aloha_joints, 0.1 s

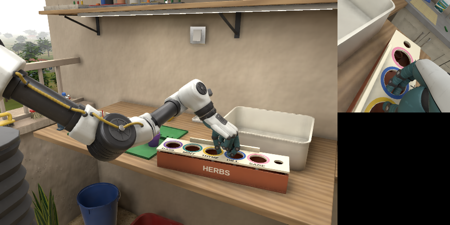R joints 24 45 69 5 -89 81, 419 -666 77, 5 1 -100, -12 -99 -1, 13, tips 16 32 124, 24 60 125, 7 61 125, -10 43 56, -22 42 51. Torso joints 402. Base. Camera -395 -735 479, 90 29 -31, 30 -95 -1
[0.421, 0.779, 1.205, 0.088, -1.557, 1.408, 0.14, 0.016, 0.032, 0.124, 0.024, 0.060, 0.125, 0.007, 0.061, 0.125, -0.010, 0.043, 0.056, -0.022, 0.042, 0.051, 0.402, 0.000, 0.000, 0.000]

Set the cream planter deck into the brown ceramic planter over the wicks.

[0.422, 0.781, 1.208, 0.089, -1.563, 1.409, 0.00, 0.020, 0.049, 0.119, 0.022, 0.049, 0.122, 0.006, 0.054, 0.123, -0.011, 0.042, 0.056, -0.022, 0.042, 0.051, 0.402, 0.000, 0.000, 0.000]
